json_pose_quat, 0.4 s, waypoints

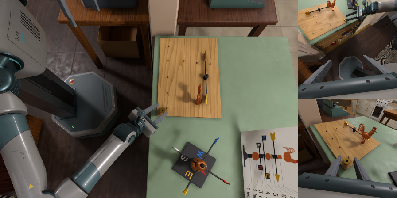R 611 -336 873, 63 44 -64, 57 -82 0, 50. L 358 58 1129, 7 -43 -90, -64 -71 29, 128. Base. Camera 571 -558 1780, -1 30 -95, 99 -15 -6
{"right": {"position": [0.611, -0.336, 0.873], "rotation": [0.128, -0.865, -0.271, -0.403], "gripper": 0.050}, "left": {"position": [0.358, 0.058, 1.129], "rotation": [0.196, 0.919, -0.324, 0.107], "gripper": 0.128}, "base": [0.000, 0.000, 0.000]}

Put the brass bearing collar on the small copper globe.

{"right": {"position": [0.621, -0.330, 0.848], "rotation": [0.128, -0.865, -0.270, -0.402]}}
